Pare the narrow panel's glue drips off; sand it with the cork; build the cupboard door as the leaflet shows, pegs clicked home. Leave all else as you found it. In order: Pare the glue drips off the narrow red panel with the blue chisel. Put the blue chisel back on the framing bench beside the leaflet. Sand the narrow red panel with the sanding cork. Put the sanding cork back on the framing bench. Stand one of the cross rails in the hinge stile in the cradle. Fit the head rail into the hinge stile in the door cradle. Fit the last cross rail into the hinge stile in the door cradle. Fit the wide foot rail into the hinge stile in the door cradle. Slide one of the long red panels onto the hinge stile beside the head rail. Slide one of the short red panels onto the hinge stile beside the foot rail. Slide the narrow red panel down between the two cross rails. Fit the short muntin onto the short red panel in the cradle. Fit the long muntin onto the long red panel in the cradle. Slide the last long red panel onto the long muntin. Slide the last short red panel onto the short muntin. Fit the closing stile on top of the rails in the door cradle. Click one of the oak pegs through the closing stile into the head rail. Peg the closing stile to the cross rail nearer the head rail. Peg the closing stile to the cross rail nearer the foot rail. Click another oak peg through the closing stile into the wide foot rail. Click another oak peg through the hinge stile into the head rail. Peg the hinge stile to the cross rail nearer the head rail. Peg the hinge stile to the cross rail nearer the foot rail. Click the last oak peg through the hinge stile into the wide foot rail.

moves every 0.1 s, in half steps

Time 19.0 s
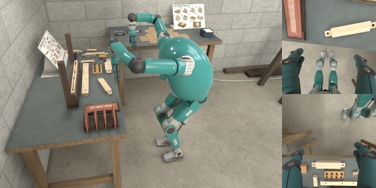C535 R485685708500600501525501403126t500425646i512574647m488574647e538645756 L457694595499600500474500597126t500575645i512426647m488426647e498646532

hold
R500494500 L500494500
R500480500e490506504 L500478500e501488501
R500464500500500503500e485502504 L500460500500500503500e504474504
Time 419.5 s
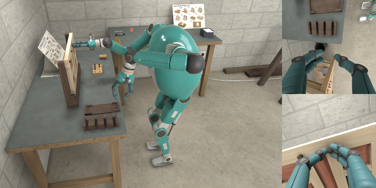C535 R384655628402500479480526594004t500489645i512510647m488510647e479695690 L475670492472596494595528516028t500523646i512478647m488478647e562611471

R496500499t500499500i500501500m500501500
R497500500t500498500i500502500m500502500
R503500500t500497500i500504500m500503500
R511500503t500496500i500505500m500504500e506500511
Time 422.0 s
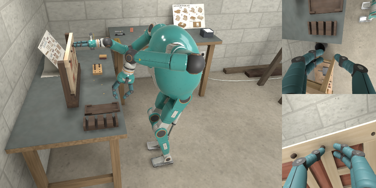C535 R384657634402500478479526594023t500479647i512519647m488519647e481695695 L475670492472596494595528516028t500523646i512478647m488478647e562612471

R533504518503500494500t500494502
R543510533508498486500t500501499e516482552
R529518553515496473500t500504498e507452576
R511530569519494463500e501430588
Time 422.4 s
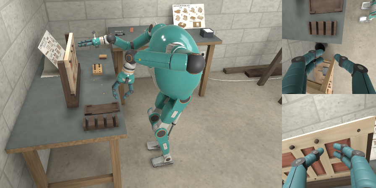C535 R390660642404516476480521596023t500479646i512519647m488519647e484691705 L475670492472596494594528516028t500523646i512478647m488478647e562611471

R504540576522492457500e503420586
R507548576523492453500e505420575
R511550572523492453500e504424559
R512556568522494452500e502434544
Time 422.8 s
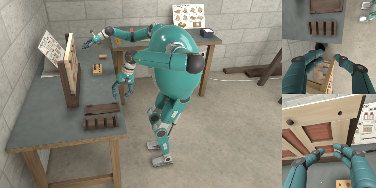C535 R393672658417551477479511597022t500480646i512519647m488519647e486674722 L475671492472596494595528516028t500523646i512478647m488478647e562611471

R512562562522496452500e498446528
R512562556520496453500
R514566552520496453500
R515568545519498452500
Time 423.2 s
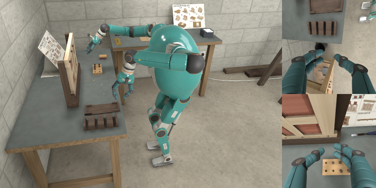C535 R396687670441580484479504598022t500480646i512519647m488519647e484664726 L475670492472596494595528516028t500523646i512478647m488478647e562611471

R516572535518500450500
R516574527516500452500
R516576515516500452500
R516574504515500453500
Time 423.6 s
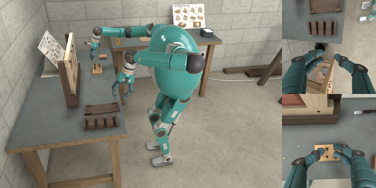C535 R400702675471595493479500598022t500480646i512519647m488519647e477664720 L475670492472596494595528516028t500523646i512478647m488478647e562611471

R515564493511502460500
R513556487508502466500
R507542487504502476500
R505528489503502483500
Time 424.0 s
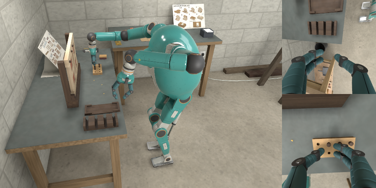C535 R403716673498600499479500598022t500480646i512519647m488519647e470666710 L475670492472596494595528516028t500523646i512478647m488478647e562611471

hold
hold
R500502500
R500502500
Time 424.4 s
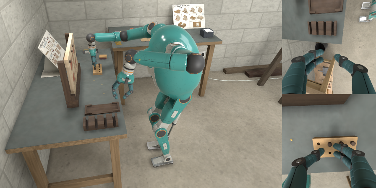C535 R403717672500600500480500598022t500480646i512519647m488519647e468667708 L475670492472596494595528516028t500523646i512478647m488478647e562611471

hold
hold
R500512500497500500500
R500526500496502501500
R499534499496502501500
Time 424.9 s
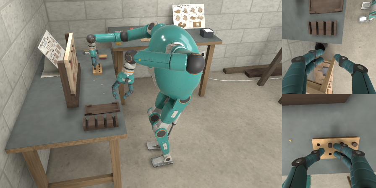C535 R403720672500600498480502598022t500480646i512519647m488519647e469668708 L475670492472596494595528516028t500523646i512478647m488478647e562611471

R499534499
R500532500
R500526500
hold
